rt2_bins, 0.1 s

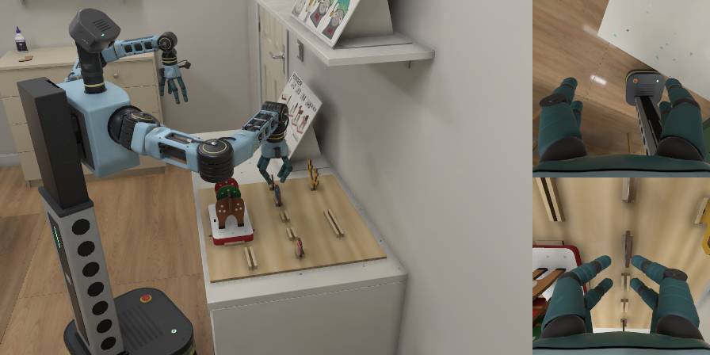R 447 -389 114, -1 1 -100, 89 -45 -1, 26, tips 19 -21 131, 19 21 131, -19 21 131, -19 -20 131. L 460 278 218, 0 0 -100, 0 -100 0, 112, tips 19 66 131, 19 -66 131, -19 -66 131, -19 66 131. Base. Camera -449 -1502 878, 54 70 -47, 78 -62 -2

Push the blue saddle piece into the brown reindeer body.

0 129 128 127 128 128 128 195 128 128 128 128 128 128 128 128 128 128 128 128 128 128 128 128 128 128 0 128 128 128 128 128 128 128 128 128 128 128 128 128 128 128
